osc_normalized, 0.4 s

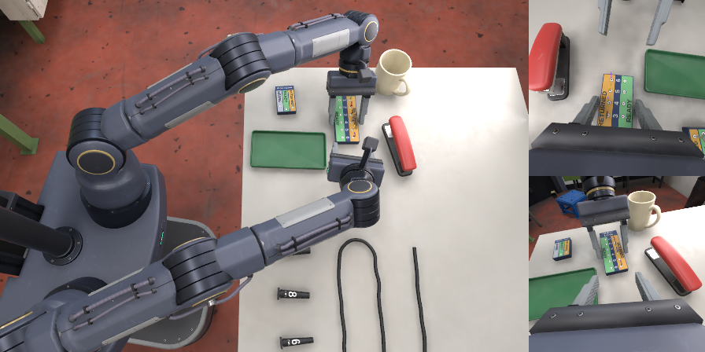R 596 318 70, -1 78 -63, 100 1 0, 66. L 585 427 22, 10 -57 -82, -99 -17 0, 66. Camera 457 -78 885, -6 35 -94, 99 16 0

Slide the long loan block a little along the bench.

[0.000, 0.000, 0.000, 0.000, 0.000, 0.000, -0.20, 0.002, -0.001, -0.022, 0.000, 0.000, 0.000, -0.19]
